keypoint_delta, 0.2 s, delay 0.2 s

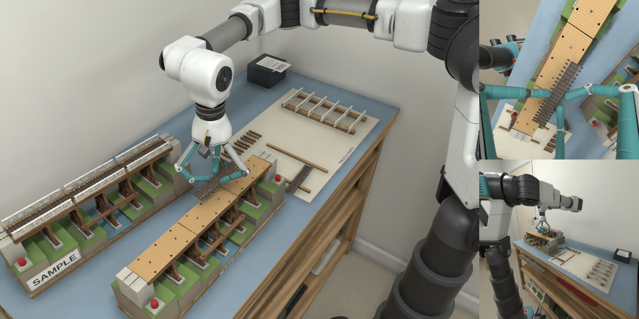R -55 656 663, 0 100 0, -80 0 60, 25, tips 0 -23 166, 13 10 165, -13 10 165. Base. Camera 817, 0 66 75, 100 0 0

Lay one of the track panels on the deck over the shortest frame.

R439505399487501508510500490t500506497i498497499m502496499 B500500500
